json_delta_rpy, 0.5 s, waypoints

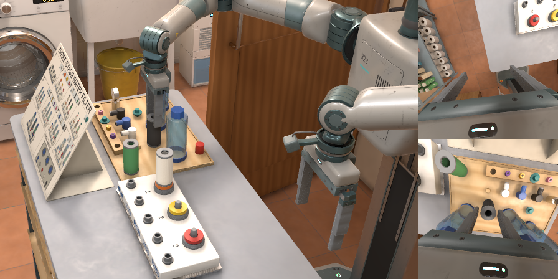R 597 -395 106, 0 0 -100, 6 -100 0, 56. L 468 352 307, 0 0 -100, 0 -100 0, 128. Base. Camera 1021 1113 1110, -31 -76 -57, -94 34 6

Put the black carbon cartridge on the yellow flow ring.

{"right": {"position": {"x": -1.2, "y": -0.1, "z": -19.8}, "rotation": {"roll": 0.5, "pitch": 0.0, "yaw": 0.0}}, "left": {"position": {"x": 0.1, "y": 0.0, "z": -0.1}}, "base": {"forward": 0.0, "left": -0.1, "turn_left": 0.0}}
